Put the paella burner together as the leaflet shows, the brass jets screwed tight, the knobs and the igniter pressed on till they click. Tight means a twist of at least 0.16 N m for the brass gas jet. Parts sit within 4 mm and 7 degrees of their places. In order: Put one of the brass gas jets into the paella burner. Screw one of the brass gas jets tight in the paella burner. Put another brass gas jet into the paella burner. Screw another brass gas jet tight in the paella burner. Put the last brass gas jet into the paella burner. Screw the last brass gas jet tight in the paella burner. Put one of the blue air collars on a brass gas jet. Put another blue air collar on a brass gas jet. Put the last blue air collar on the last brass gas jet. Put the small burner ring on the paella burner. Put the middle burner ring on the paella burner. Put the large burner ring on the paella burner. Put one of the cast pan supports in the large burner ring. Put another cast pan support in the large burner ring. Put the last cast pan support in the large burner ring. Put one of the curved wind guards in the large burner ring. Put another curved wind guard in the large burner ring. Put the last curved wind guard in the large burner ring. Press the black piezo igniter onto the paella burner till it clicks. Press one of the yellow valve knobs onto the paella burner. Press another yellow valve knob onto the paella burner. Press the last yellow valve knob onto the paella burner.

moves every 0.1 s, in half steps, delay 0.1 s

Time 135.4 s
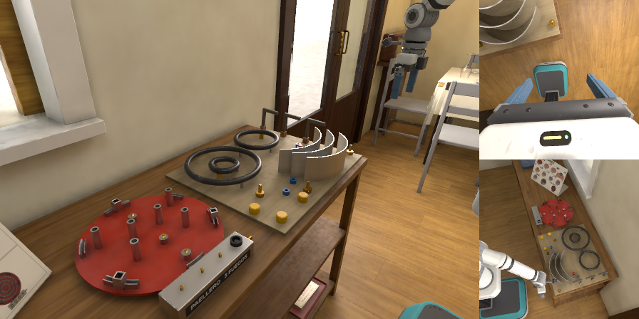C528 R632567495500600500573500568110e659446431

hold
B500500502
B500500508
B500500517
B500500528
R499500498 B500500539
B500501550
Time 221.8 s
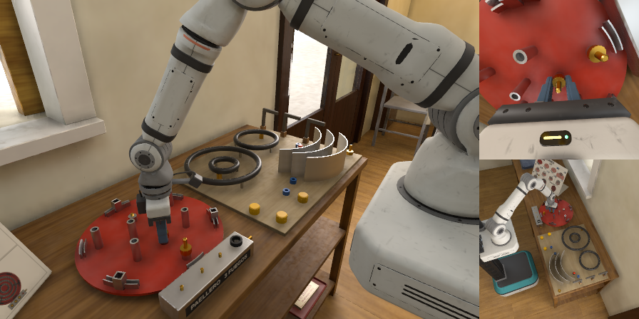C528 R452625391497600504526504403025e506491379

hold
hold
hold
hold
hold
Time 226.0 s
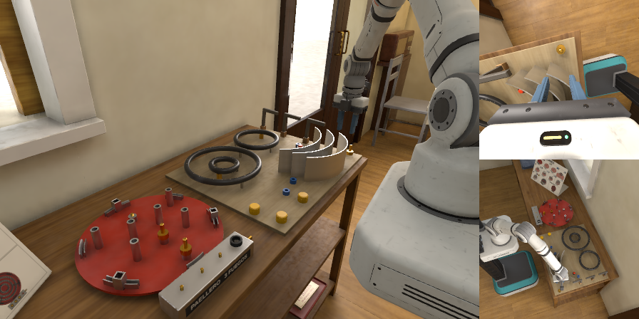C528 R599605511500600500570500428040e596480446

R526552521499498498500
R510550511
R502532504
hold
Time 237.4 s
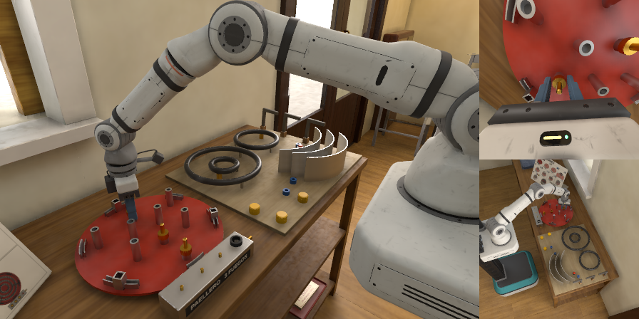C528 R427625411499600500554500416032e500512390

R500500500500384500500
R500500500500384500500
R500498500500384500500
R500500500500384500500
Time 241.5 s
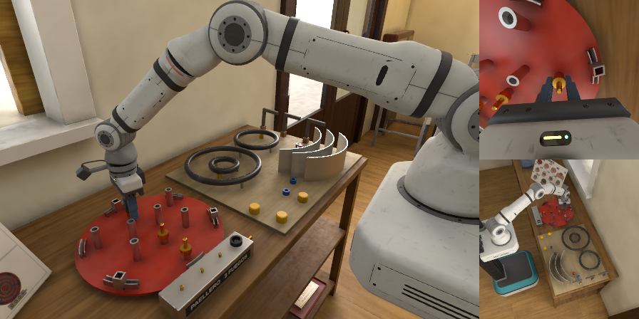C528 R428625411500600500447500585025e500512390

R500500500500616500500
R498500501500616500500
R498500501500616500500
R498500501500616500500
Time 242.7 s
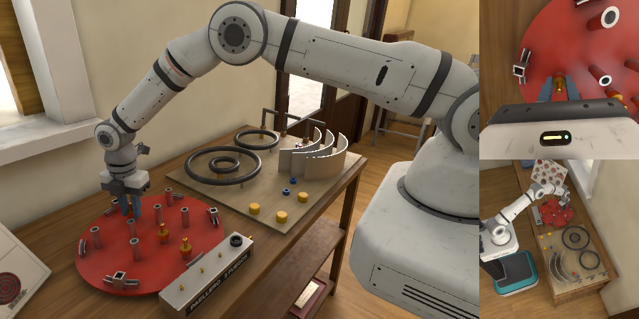C528 R427625411499600500593500464025e500512390

R501500502500616500500
R501500502500616500500
R501500502500616500500
R501500502500610500515
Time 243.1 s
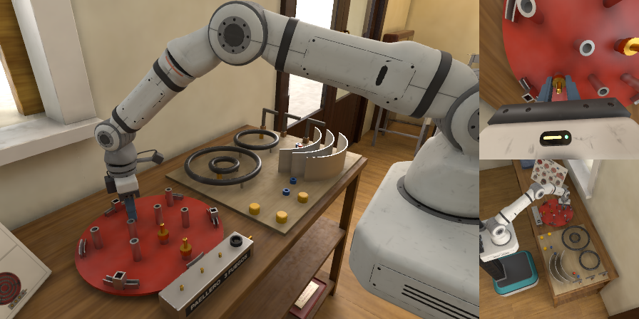C528 R427625411499600500536500407025e500512390

R503500501500570500508
R503500501500528500500
R500500500
R499500498500492500500
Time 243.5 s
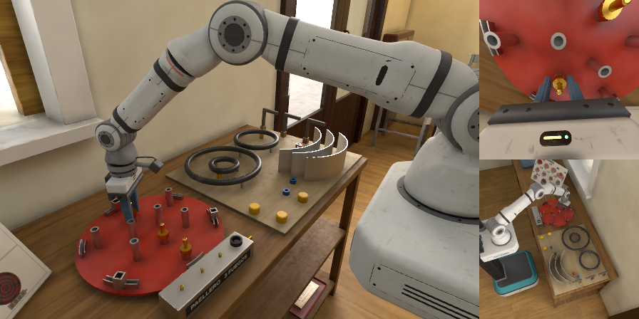C528 R428625411499600500495500400033e500512391

R500500500500452500500
R500498500500412500500
R500498500500388500500
R500500500500384500500
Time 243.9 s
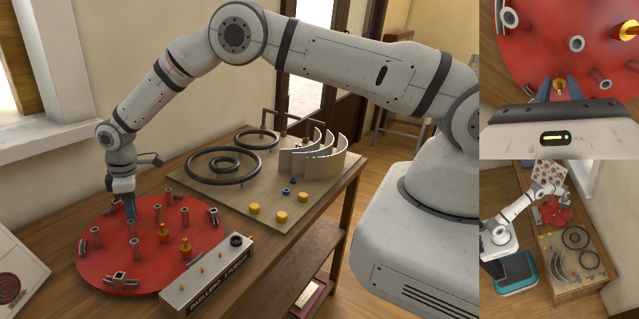C528 R427625411499600500535500407033e500512391

R500500500500384500500
R500500500500384500500
R500498500500384500500
R502498499500384500500
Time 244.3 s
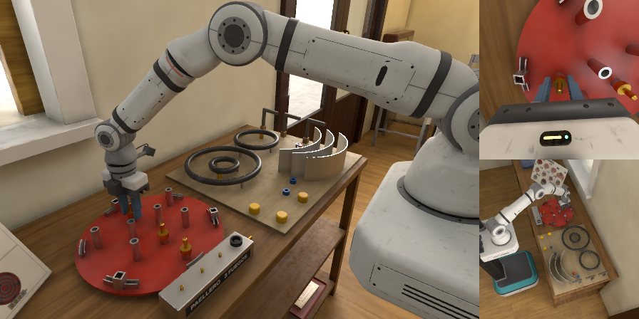C528 R427625411499600500593500464033e500512391

R502500499500384500500
R500500500500384500500
R500500500500384500500
R500500500500384500500
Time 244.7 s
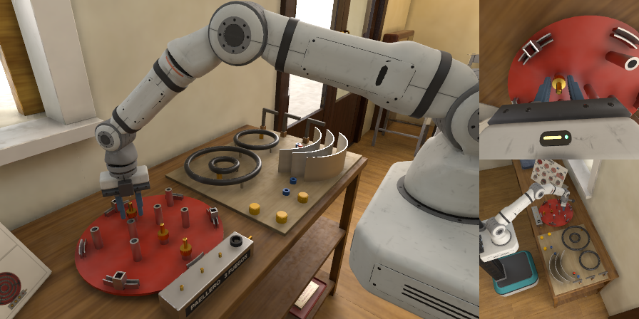C528 R427625411499600500590500544033e500512391

R500500500500384500500
R500500500500384500500
R500498500500384500500
R502498499500382500500
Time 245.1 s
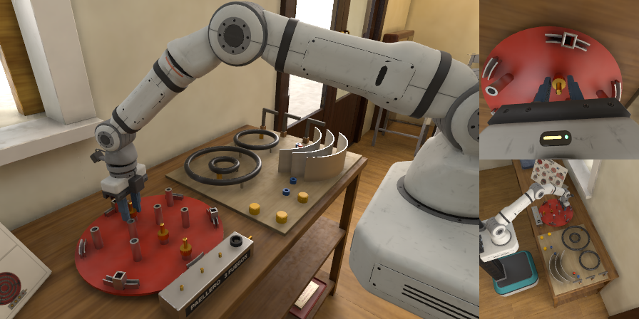C528 R427625411499600500528500596033e500512391

R500498500500382500500
R500500500500384500500
R500500500500384500500
R502500499501384502500
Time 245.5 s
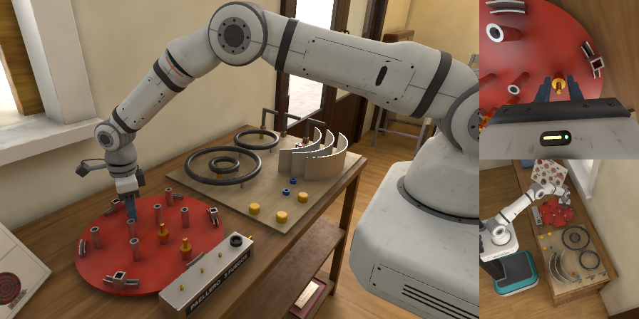C528 R427625411500600500447500585033e500512391

R500498500501384502500
R500498500500384500500
R500500500500384500500
R500502500500384500500
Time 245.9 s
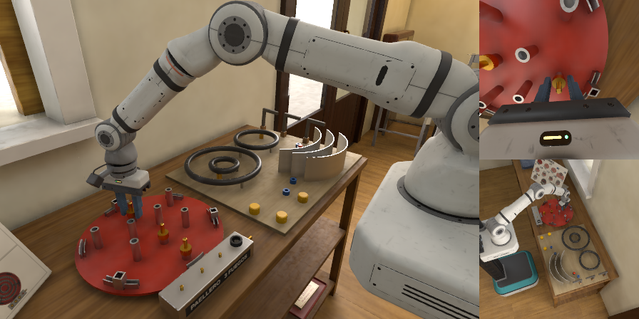C528 R427625411499600500402500518033e500512391

R500500500500384500500
R500498500500384500500
R500498500501384502500
R502498499501392502467
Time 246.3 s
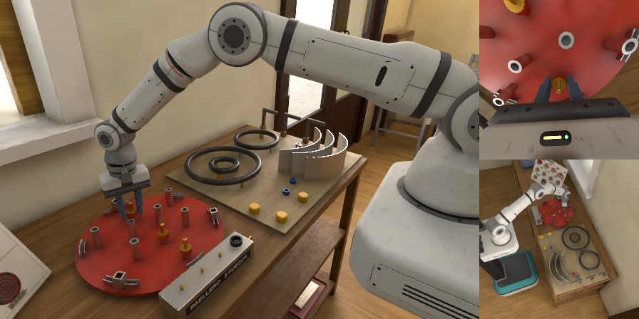C528 R427625411500600500420500439033e500512391

R502500499500430500500
R500500500500472500500
hold
hold
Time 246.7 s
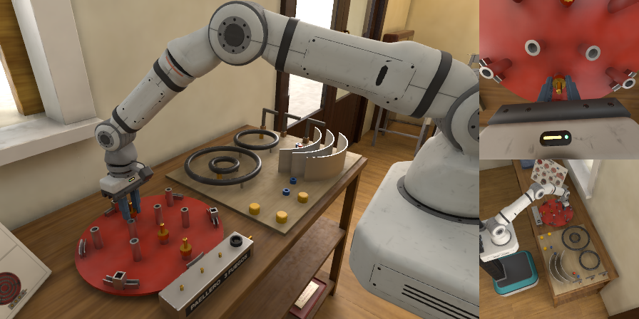C528 R428625411499600500452500412024e500512391

hold
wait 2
R500500500500546500500
R500500500500592500500
R500500500500614500500
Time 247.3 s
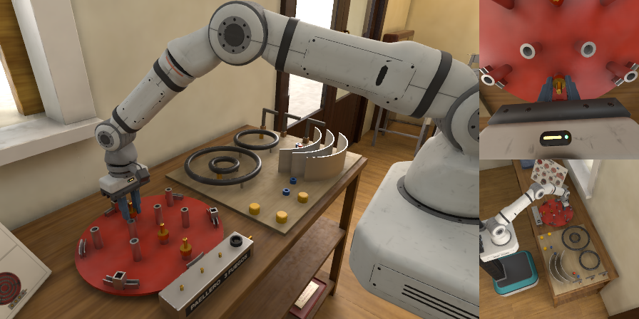C528 R427625411499600500434499424024e500512390

R500500500500616500500
R500500500500616500500
R500500500500616500500
R500500500500616500500
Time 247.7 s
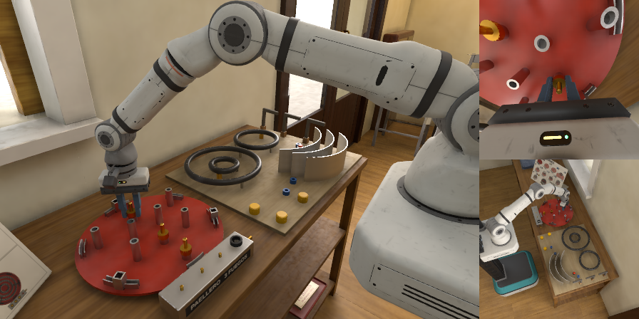C528 R427625411499600500400499497024e500512390

R500500500500616500500
R500500500500618500500
R500500500500618500500
R500500500500616500500
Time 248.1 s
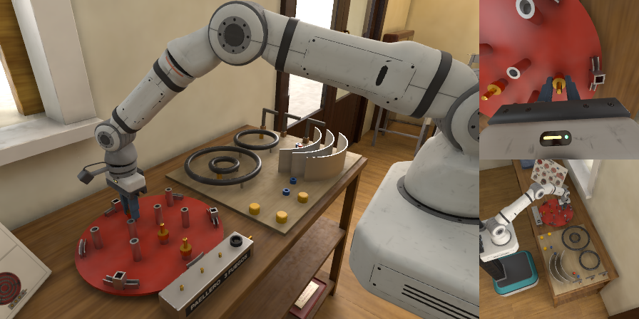C528 R427625411499600500431499572024e500512390

R500500500500616500500
R500500500498616501500
R500500500498616501500
R500500500500616500500
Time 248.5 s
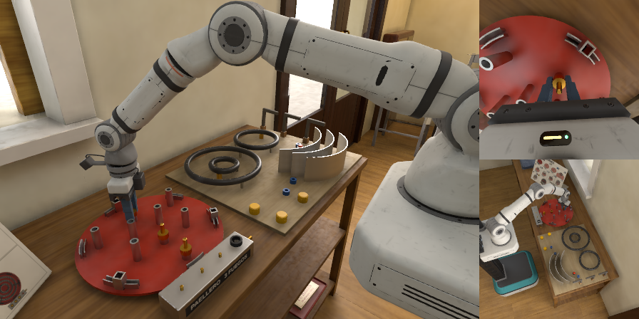C528 R427625411499600500507500600024e500512390

R500500500500616500500
R500500500498616501500
R500500500498618501500
R500500500500618500500
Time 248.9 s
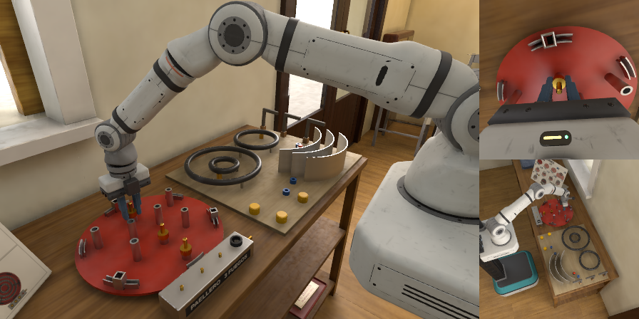C528 R427625411499600500578500562024e500512390

R500500500500616500500
R500500500500616500500
R500500500500616500500
R500500500500616500500
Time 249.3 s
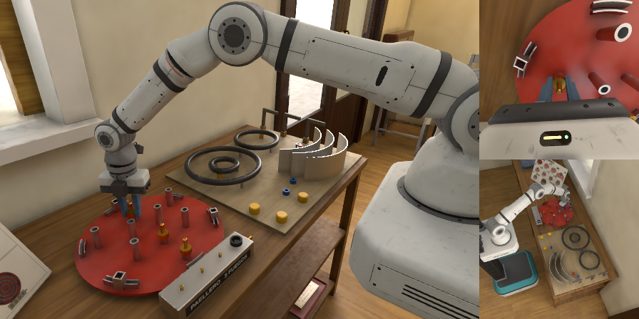C528 R427625411500600500599500484024e500512390

R500500500500616500500
R500500500500616500500
R500500500500616500500
R500500500500616500500
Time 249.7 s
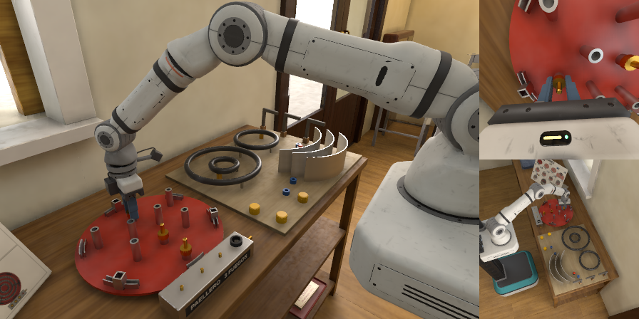C528 R428625411500600500555500416024e500512390

R500500500500610500514
R500500500500570500508
R500500500500528500500
hold
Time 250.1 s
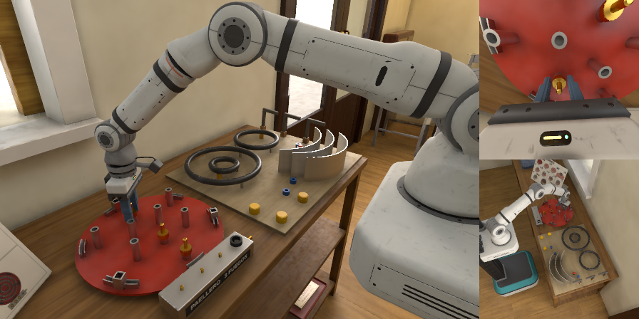C528 R427625411500600500496500400032e500512391

R500500500500492500500
R500500500500454500500
R500500500500412500500
R500498500501388502500
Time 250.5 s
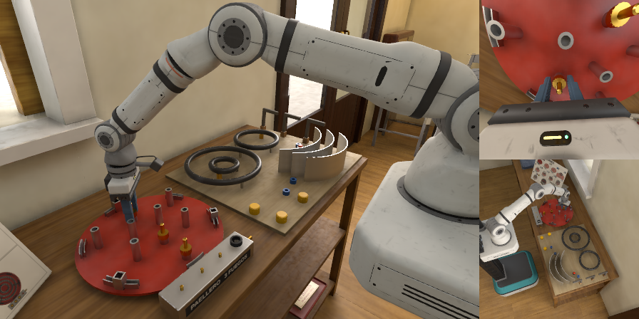C528 R427626411500600500516500401032e500512391

R500498500500384500500
R500498500500384500500
R502502499500384500500
R502500499500384500500
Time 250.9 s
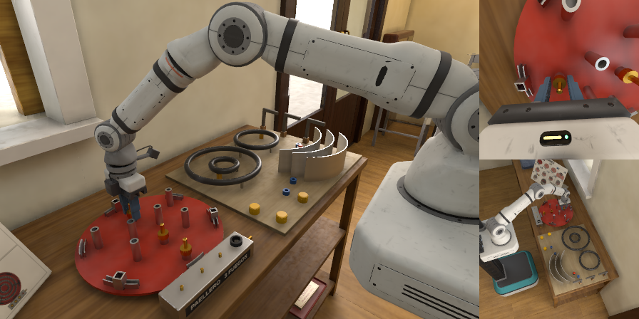C528 R427625411499600500583501445032e500512390

R500498500500384500500
R500498500500382500500
R500500500500384500500
R500500500500384500500
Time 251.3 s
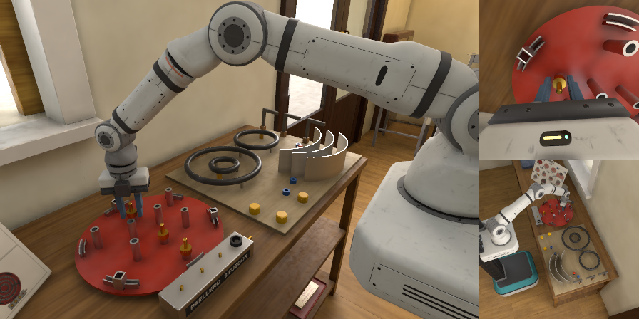C528 R427625411499600500597501525032e500512390

R500500500500384500500
R500500500500384500500
R500500500500384500500
R502500499500384500500
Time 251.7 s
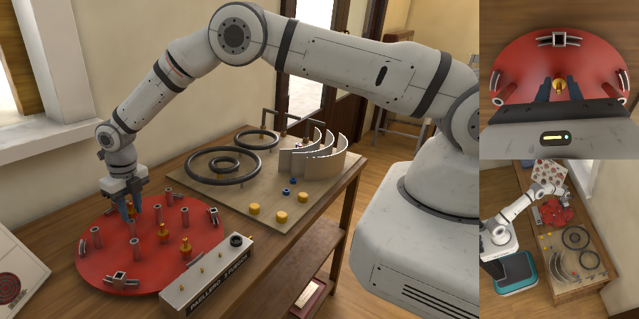C528 R427626411499600500547500588032e500512391

R502498499500384500500
R500498500500384500500
R500500500500384500500
R500500500500384500500
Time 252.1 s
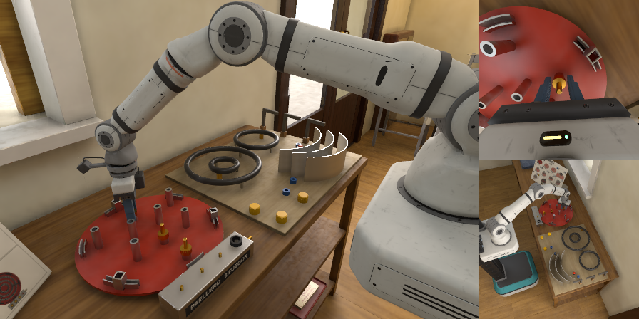C528 R427625411499600500466500594032e500512391

R500498500501382502500
R500498500501382502500
R500500500500384500500
R500500500500384500500
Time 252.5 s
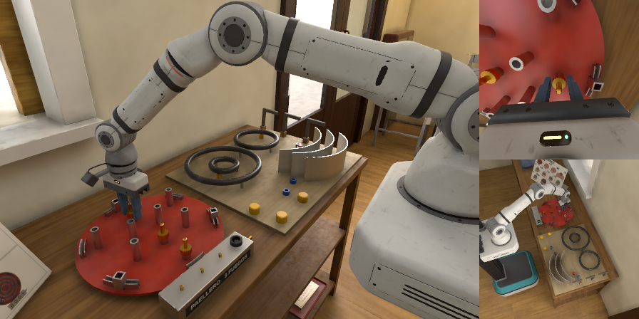C528 R427625411499600500407499538032e500512391

R500500500500384500500
R503498501501384502500
R502500499501384502500
R500500500500384500500
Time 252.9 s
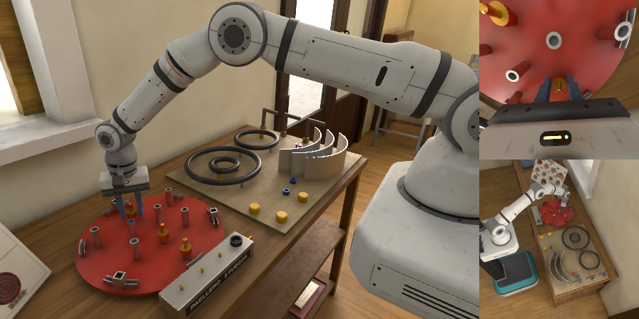C528 R428625411499600500410499457032e500512391

R500500500500392500468
R500500500500430500500
R500498500500472500500
hold
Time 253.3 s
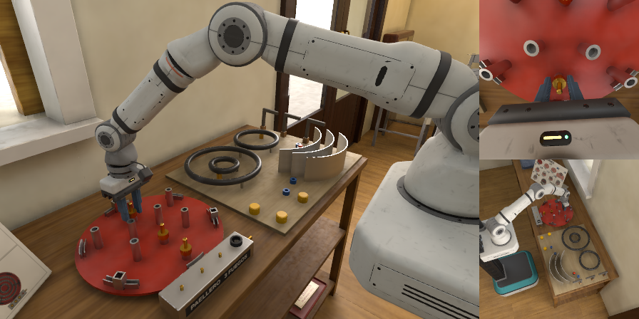C528 R428626411500600500451500413032e500512391

hold
hold
hold
hold
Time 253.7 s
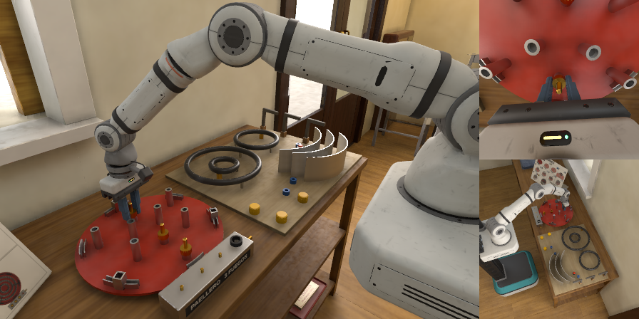C528 R427626411500600500452500412025e500512391

hold
hold
R500500500500546500500
R500500500500592500500
R500500500500614500500
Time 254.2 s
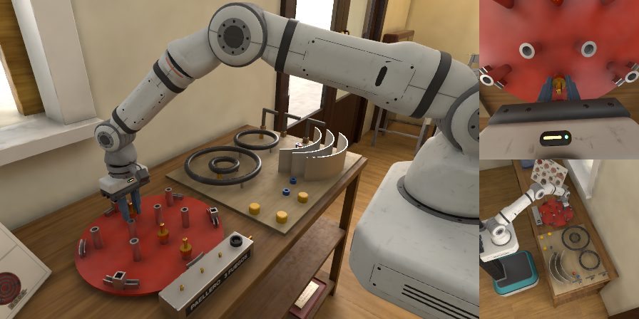C528 R427626411500600500435500424025e500512391

R500500500500616500500
R500500500500618500500
R500500500500616500500
R500500500500616500500
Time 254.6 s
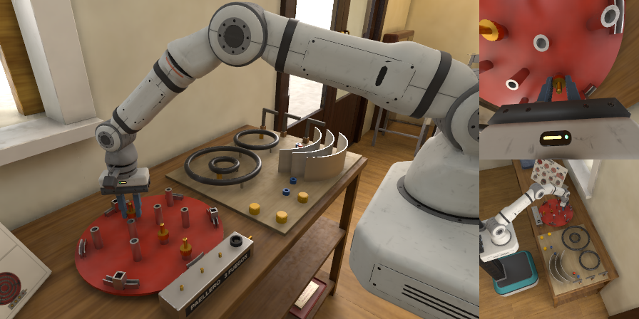C528 R427626411499600500400499498025e500512391

R500500500500616500500
R500500500500616500500
R500500500500616500500
R500500500500618500500
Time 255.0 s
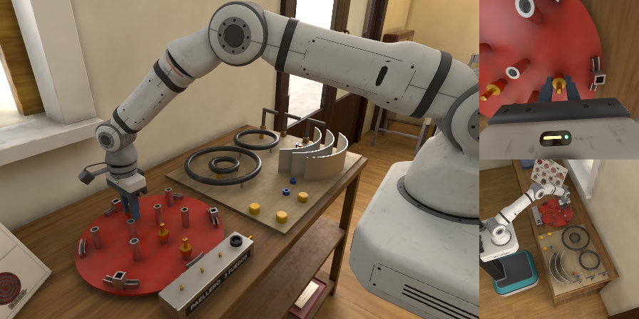C528 R428626411499600500431499572025e500512391

R500500500500618500500
R500500500500616500500
R500500500500616500500
R500500500500616500500
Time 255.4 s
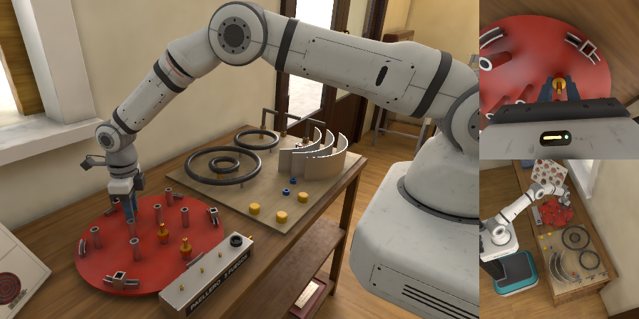C528 R428626411499600500507500600025e500512390

R500500500498616501500
R500500500498616501500
R500500500500616500500
R501500502500616500500
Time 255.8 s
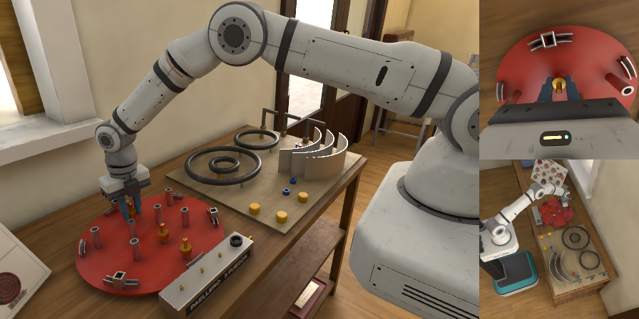C528 R428626411499600500578500562025e500512390

R501500502498618501500
R501500502498618501500
R501500502500616500500
R501500502500616500500
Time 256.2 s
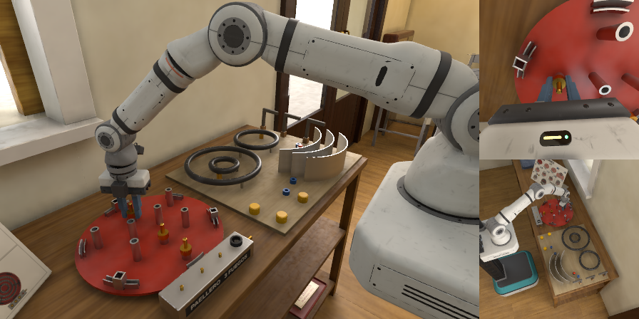C528 R427626411499600500599501483025e500512391

R501500502500616500500
R501500502500616500500
R501500502500616500500
R501500502500616500500
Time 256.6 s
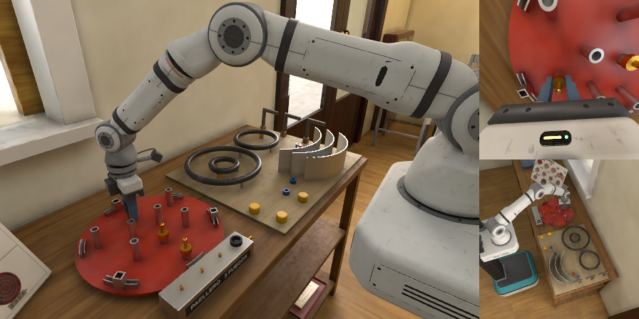C528 R427626411499600500554500416025e500512391

R501500502500610500514
R501500502500570500508
R500500500500528500500
hold
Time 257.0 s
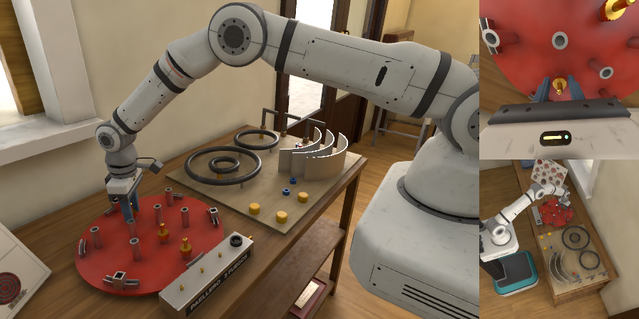C528 R427626411499600500495500400039e500512391

hold
hold
R502498499500492500500
R502498499500456500500
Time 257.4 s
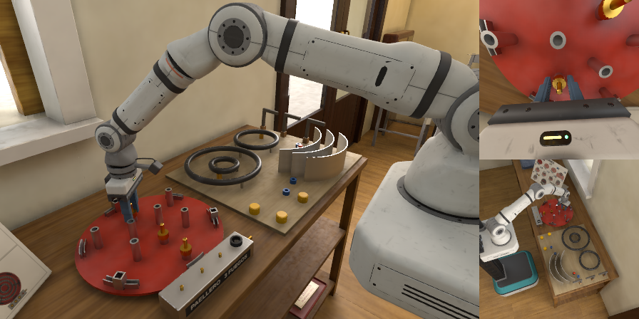C528 R427626411499600500495500400033e500512391

R500500500500414500500
R500500500500392500500
R500500500500388500500
R500498500500388500500
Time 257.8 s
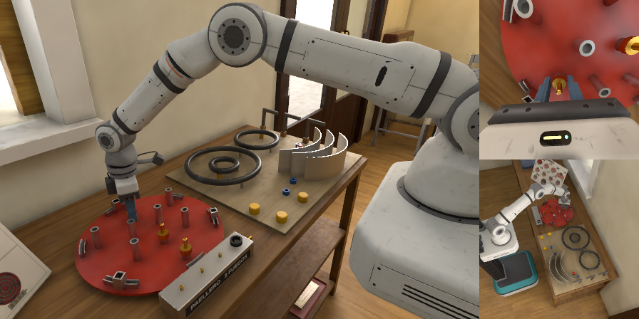C528 R427626411499600500552500415033e500512391

R500500500500388500500
R500500500500388500500
R500500500500388500500
R500498500500388500500
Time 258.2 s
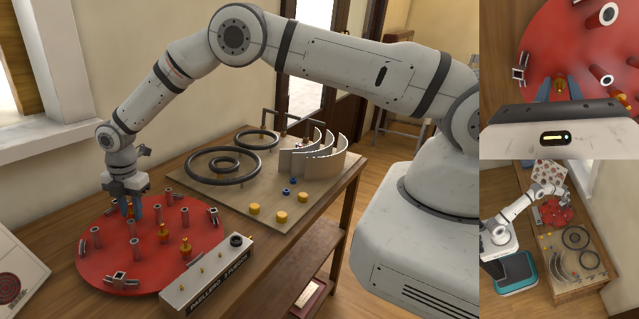C528 R427626411499600500598501479033e500512391

R502498499500388500500
R502500499500388500500
R500500500500386500500
R500500500500386500500
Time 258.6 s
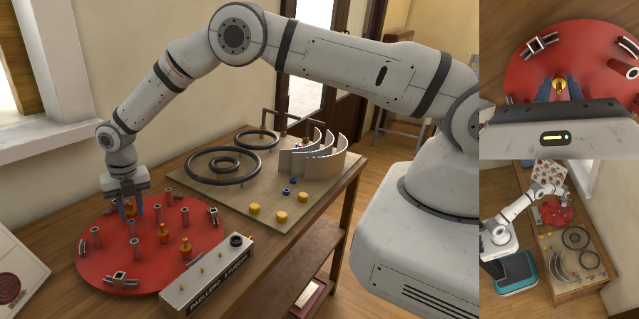C528 R428626411499600500583501555033e500512390

R500498500500388500500
R500498500500388500500
R500500500500388500500
R500500500500388500500
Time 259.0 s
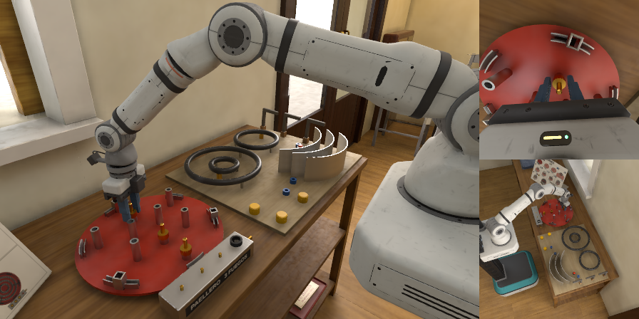C528 R427626411499600500517500599033e500512391

R501500502500396500468
R501498502500432500500
R502500499
hold
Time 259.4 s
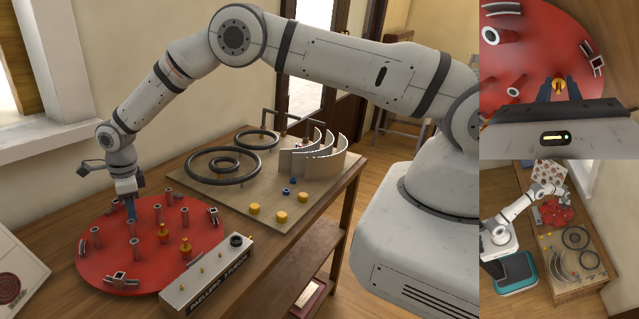C528 R428626411500600499459500591026e500513391

R500500500501500502500
hold
hold
hold
R500500500500542500500
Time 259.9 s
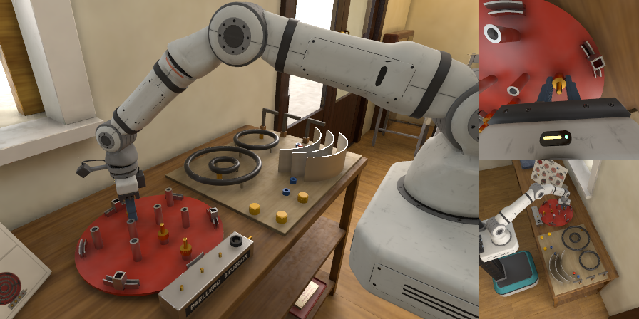C528 R428626411499600500458500591025e500512391

R500500500500586500500
R500500500500606500500
R500500500500606500500
R500500500500606500500
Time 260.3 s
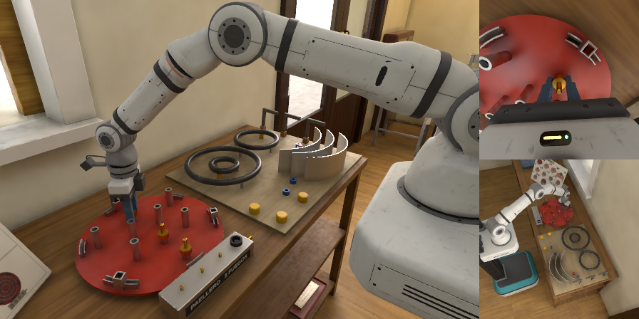C528 R428626411499600500505500600025e500512391

R500500500500608500500
R500500500500608500500
R500500500500606500500
R500500500500606500500
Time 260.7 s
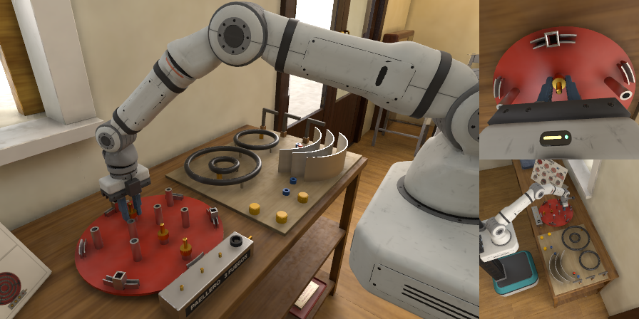C528 R428626411499600500573501568025e500512390

R500500500500606500500
R501500502498608501500
R501500502498604501500
R501500502500592500500
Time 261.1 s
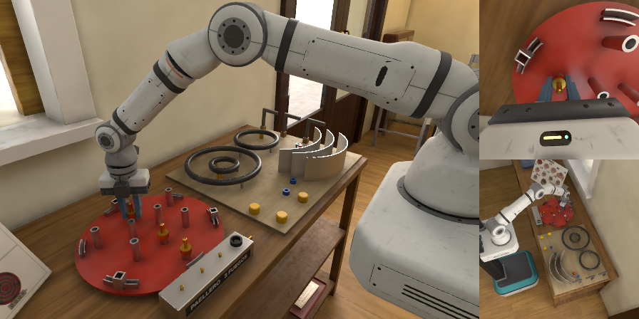C528 R427626411499600500600501499025e500512390

R501500502500574500500
R501500502500544500500
hold
hold
